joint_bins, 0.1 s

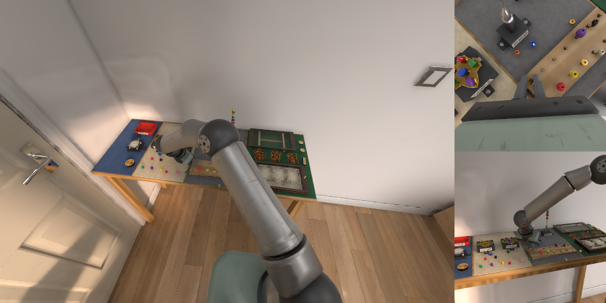R joints -38 61 20 74 -58 62 -57, 541 410 35, 39 -32 -86, -63 -78 0, 13. Torso joints 537. Camera 10 162 743, 65 10 -76, 15 -99 0

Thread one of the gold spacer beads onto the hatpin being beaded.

129 124 130 128 130 131 125 21 128
